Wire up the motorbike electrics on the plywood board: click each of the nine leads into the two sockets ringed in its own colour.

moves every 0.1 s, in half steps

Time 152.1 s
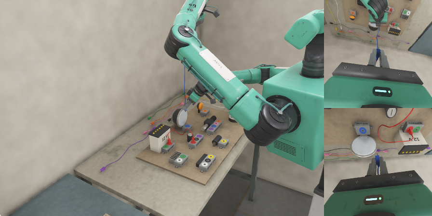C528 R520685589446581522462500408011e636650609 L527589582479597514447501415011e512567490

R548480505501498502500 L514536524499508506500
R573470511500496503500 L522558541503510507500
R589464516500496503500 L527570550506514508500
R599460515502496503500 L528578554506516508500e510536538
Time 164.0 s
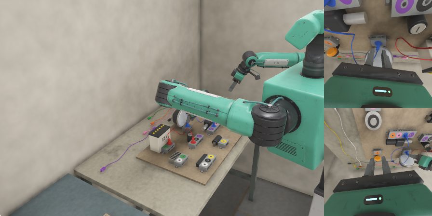C528 R590677626461591518457500410022e705634610 L527705595466583544421501438022e498621501

R458476579498518494500 L496410475484504487500e484442477
R458476582498520494500 L474424474479510483500e478454466
R455476582498522494500 L453448466475516482500e470474453
R455476582499522496500 L436468459473522483500e468490451
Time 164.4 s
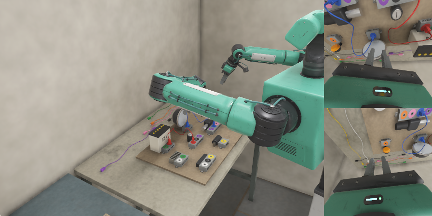C528 R581672645468592521444500417022e691634615 L520691589480593532416500445022e493611493

R459478574498518497500 L428482452473524483500e468502451
R467480562498516497500 L427488451475526484500e472510456
R478484543500512497500 L426492452474526487500e478514463
R487490526502508499500 L426496452476526489500e486512476
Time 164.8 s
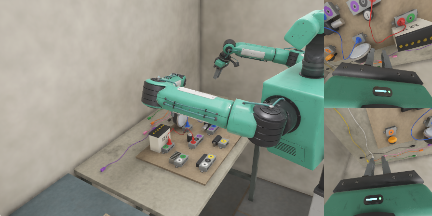C528 R575669657473594522436500423022e679632617 L504689579494599516407501462022e487612483

R494494512 L426498452474528490500
L423498449474528493500
L424498450474526493500
R500498497 L422498450472526494500
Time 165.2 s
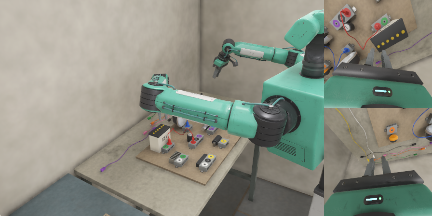C528 R575668658473593523435500424022e677632617 L487689570502600496402501481022e485614480

L422498450472528497500e508506517
L424498450473528498528e510502522
L426496452473526498500
L423498449473526501500
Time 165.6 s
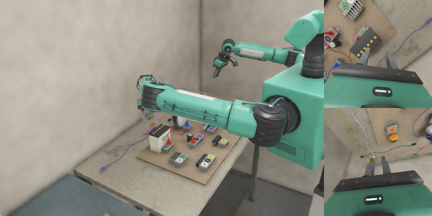C528 R575668658473593523435500424022e677632617 L470689560501597476400501501050e486615482

L423500449471528502500
L422500450473528504500
L423498452473526504500e521510532
L422498450472526507500
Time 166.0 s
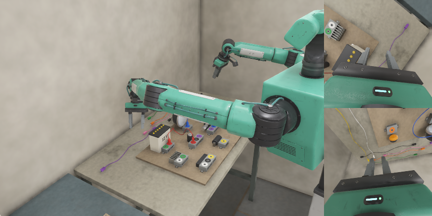C528 R575669658473593523435500424022e677632617 L453689550492590457402501521050e488617487

L423498452473528508500
L422500450473528508500
L422506450475528510500
L423514449474528513500
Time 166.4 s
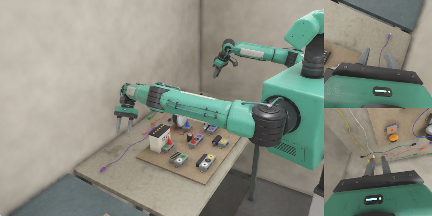C528 R575668658473593523435500424022e677632617 L436691540476579444408501540050e490621490

L421526446476526514500
L422542447477526513500
L433564451482522512500
L449582459488516510500
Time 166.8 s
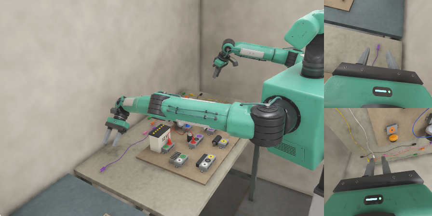C528 R575668658473593523435500424022e677632617 L420701530460567438416501555050e491630491

L468586469492510506500
L484582480495506504500
L494562487
L499540493
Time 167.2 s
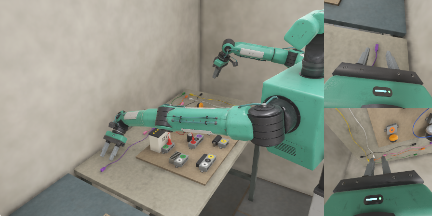C528 R575669658473593523435500424022e677632617 L415717527457564437418501557050e497646495

L502518493
hold
L505496493
hold
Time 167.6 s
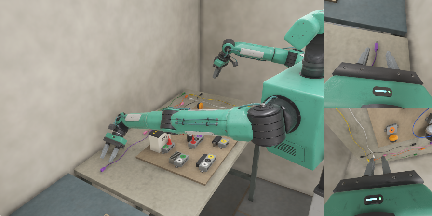C528 R575668658473593523435500424022e677632617 L415719527456564437418501558050e502652499

hold
hold
hold
hold
L510496490 B502500500
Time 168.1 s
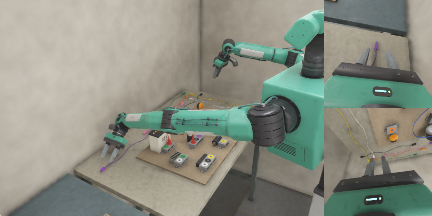C528 R575668658473593523435500424022e677632617 L415719527456564437418501558050e502652499

L513496484 B505500500
L514496479 B508500500
L518500478 B511500500
L521498478 B513500500
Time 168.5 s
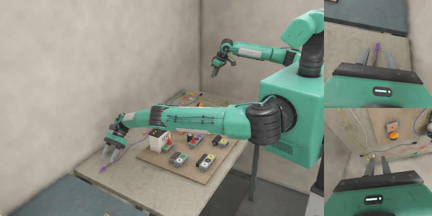C528 R572668661473593523435500424022e675632619 L416719526456564437418500558050e490643492

R502498499 L521496478 B513500500
L518498478 B512500500
L518498478 B511500500
L515496483 B509500500
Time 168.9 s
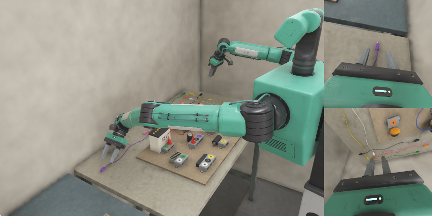C528 R569668665473593523435500424022e672632623 L416719526456564437418500558050e481638489

L508496488 B506500500
L505498493
hold
hold
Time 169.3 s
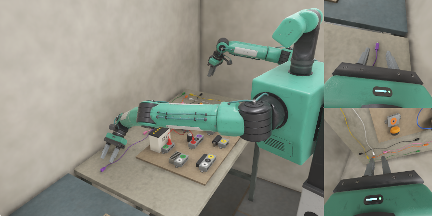C528 R568668666473593523435500424022e671632625 L416718526456564437418500558050e479637489

L497502487500500500470
L491508479500498500500
L485514468501496502500e497530487
L483518465501496502500
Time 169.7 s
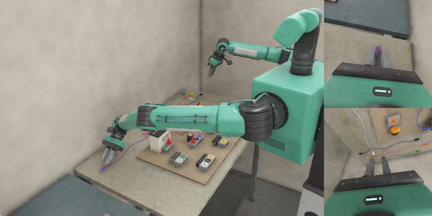C528 R568669666473593523435500424022e671632625 L413721522457564437417500556020e478639486

L485524468
L490526478500498500500
L497522487
L501516494
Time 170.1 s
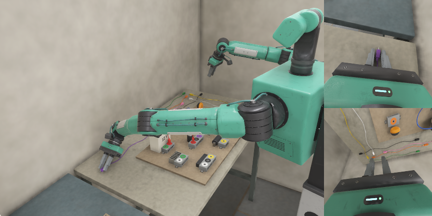C528 R568668666473593523435500424022e671632625 L411726518458564436416500555020e479644485

L502508499
hold
hold
hold
L500502497
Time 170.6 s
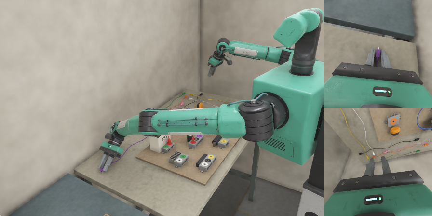C528 R568668666473593523435500424022e670632625 L411726518458564436416500555020e479645486

L500498497502500499480
hold
hold
hold
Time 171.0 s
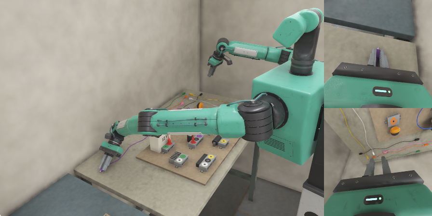C528 R568668666473593523435500424022e671632625 L411726518458564436416500555011e479644485

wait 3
L503498498
hold
hold
L509476505
L516454513
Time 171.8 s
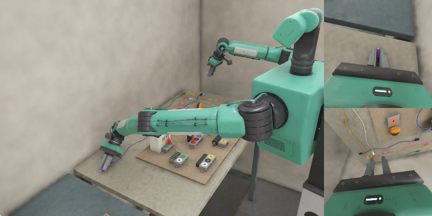C528 R568668666473593523435500424022e671632625 L412725518458564436416500555011e478643485

L528434526503498498500
L547428537506498495500e493446501
L559426545511498494500
L564428548511496494500
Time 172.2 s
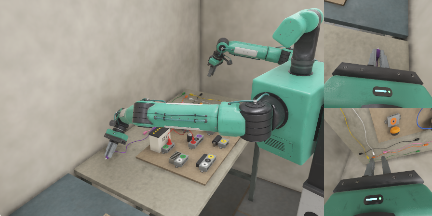C528 R568668666473593523435500424022e671632625 L419712525460567438416500555011e476631482

L567430552511496491500
L569434555511496491500
L572436555512496493500
L572436555512496493500e509468518
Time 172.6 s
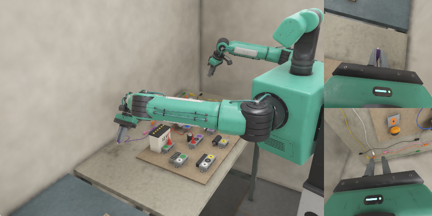C528 R568668666473593523435500424022e671632625 L435696538465575444415500552011e475623483

L574438554514498492500e509470524
L572440555514498492500e512474524
L572442555514496492500e514476527
L573438557514496492500e517472530
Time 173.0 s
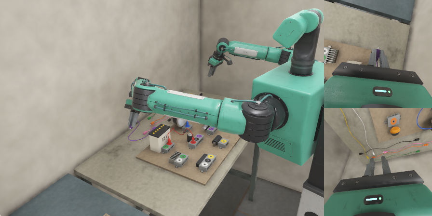C528 R568668666473593523435500424022e671632625 L451684550471582451414500551011e477616486

L575438555514496492500e518474532
R499500496 L572438552514496492500e522462534
R484500490502498503500 L568436553514496492500e526456536
R465502482505498506500 L567430554517496492500e523464532
